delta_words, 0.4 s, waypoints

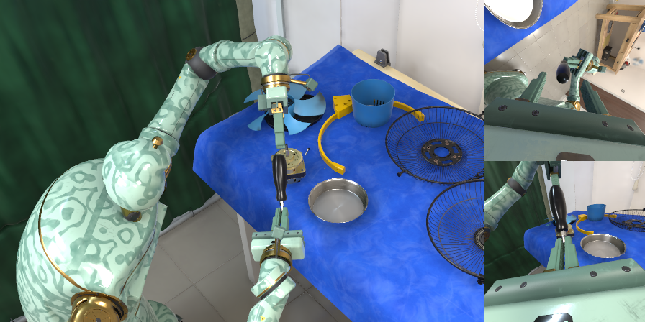R -38 1108 944, 12 7 99, 99 -11 -12, 5. L -28 1007 1076, -1 66 -75, 1 -75 -66, 65. Camera 1253, -8 70 71, 99 12 0

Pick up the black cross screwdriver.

R right 0 tipaway 0 close 5 L down 7 near 5 tipnear 1 cw 2
